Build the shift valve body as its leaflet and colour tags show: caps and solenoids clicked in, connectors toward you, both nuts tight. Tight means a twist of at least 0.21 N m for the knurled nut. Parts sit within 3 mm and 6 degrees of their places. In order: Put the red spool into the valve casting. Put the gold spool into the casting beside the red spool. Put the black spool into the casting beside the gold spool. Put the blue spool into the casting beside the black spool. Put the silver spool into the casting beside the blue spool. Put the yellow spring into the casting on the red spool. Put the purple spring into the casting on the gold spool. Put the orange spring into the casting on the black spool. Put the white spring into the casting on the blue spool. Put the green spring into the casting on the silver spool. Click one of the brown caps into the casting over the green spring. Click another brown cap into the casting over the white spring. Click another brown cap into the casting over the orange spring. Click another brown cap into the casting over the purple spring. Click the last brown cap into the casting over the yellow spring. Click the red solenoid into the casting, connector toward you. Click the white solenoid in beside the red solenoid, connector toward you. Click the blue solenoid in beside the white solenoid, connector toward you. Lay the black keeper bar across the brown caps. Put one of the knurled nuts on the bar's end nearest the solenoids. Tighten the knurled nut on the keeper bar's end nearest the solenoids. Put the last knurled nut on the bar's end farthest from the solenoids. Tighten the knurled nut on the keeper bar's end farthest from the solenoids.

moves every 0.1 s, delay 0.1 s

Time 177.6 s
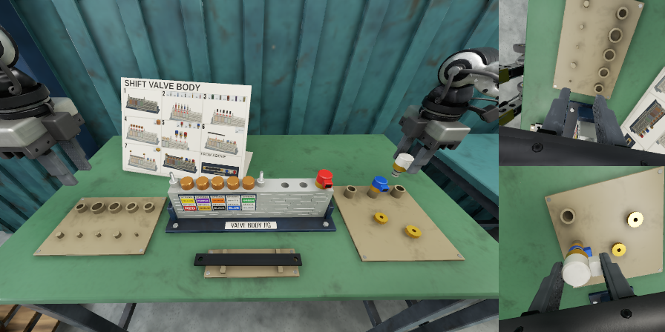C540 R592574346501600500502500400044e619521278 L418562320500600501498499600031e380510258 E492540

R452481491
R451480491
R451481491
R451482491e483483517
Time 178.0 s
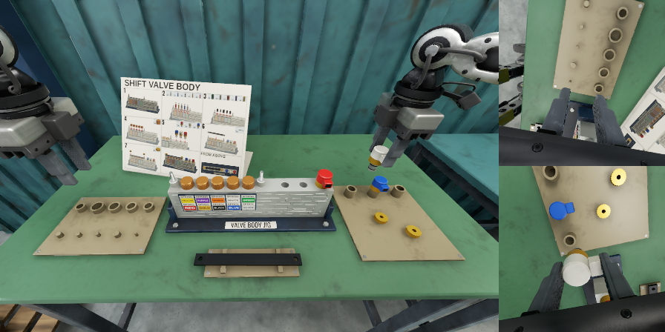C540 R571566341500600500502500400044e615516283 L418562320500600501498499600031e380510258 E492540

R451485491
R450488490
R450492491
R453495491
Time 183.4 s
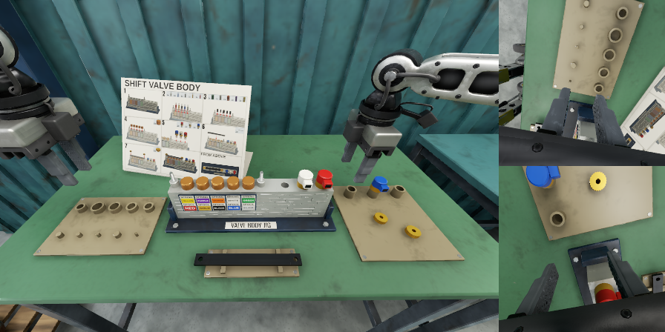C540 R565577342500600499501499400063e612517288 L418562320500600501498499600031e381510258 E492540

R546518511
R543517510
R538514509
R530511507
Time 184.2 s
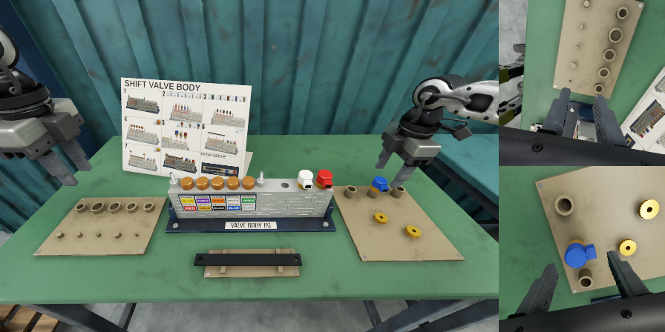C540 R590586348500600499501499400063e618523282 L418562320500600501498499600031e380510258 E492540

hold
R500500501
R500501501
R499508501
R499514501
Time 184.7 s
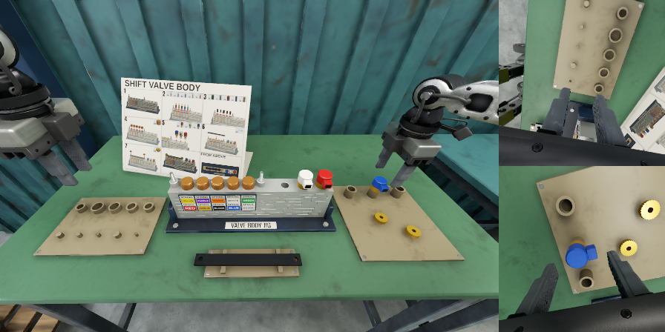C540 R590587348500600500501500400063e617523282 L418562320500600501498499600031e380510258 E492540

R500517501501499500500
R500516501e499501502
R500516500
R500513500
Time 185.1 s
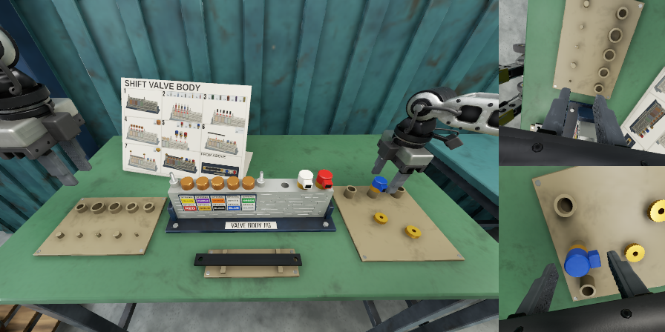C540 R590594348500600500502500400063e617524283 L418562320500600501498499600031e380510258 E492540

R500509500
hold
R500500500
R500499499500500500460
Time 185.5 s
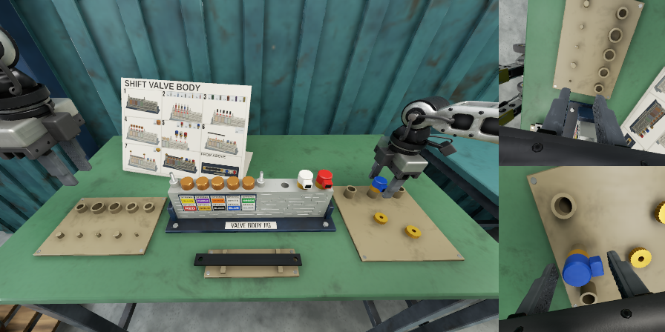C540 R590597349500600500502500400063e617525283 L418562320500600501498499600031e380510258 E492540

R500499500500500500460
R500500500500500500460
R500500500500500500490
R500500500500500500490
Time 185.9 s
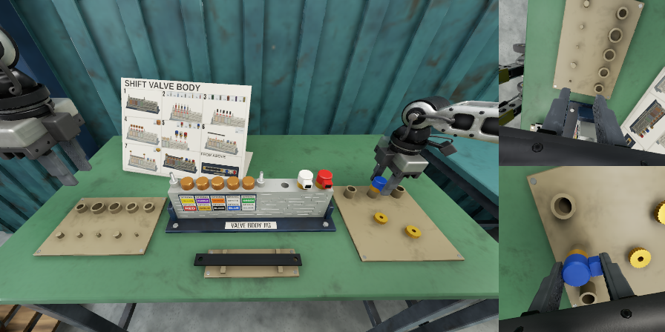C540 R590597348500600500502500400044e617525283 L418562320500600501498499600031e381510258 E492540

R500500500500500500490
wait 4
R500493500
R500485500
R500480500
R499478500
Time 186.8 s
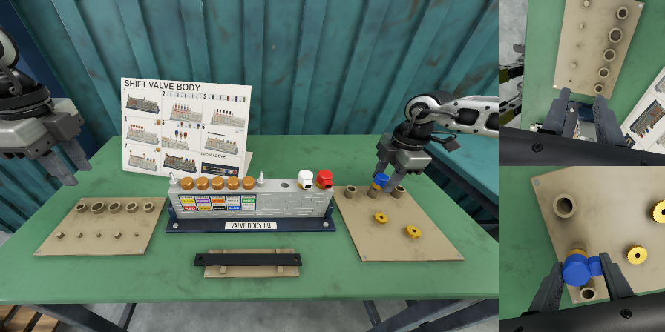C540 R590592348500600501502501400044e617524282 L418562320500600501498499600031e380510258 E492540

R495475499
R489472498
R481474496
R473477495
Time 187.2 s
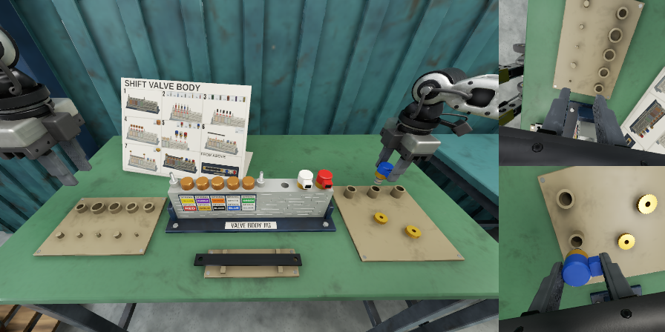C540 R587582348500600501502501400044e617522282 L418562320500600501498499600031e380510258 E492540

R465476493e492486508
R459473492
R456471491
R455472491499500500500
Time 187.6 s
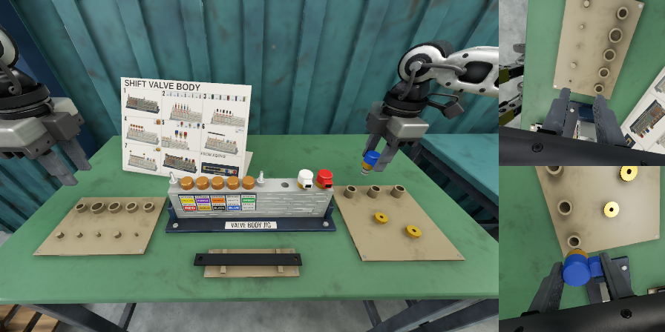C540 R571571344500600501502501400044e614517285 L418562320500600501498499600031e381510258 E492540

R454475490
R452479490
R450485490e477483517
R449490490e473483518
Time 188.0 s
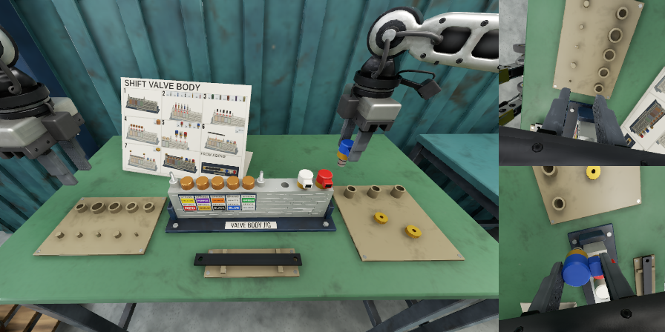C540 R551561340500600500502500400044e606510292 L418562320500600501498499600031e381510258 E492540

R450496489e472487518
R451499490e471490518
R459500491
R468500493
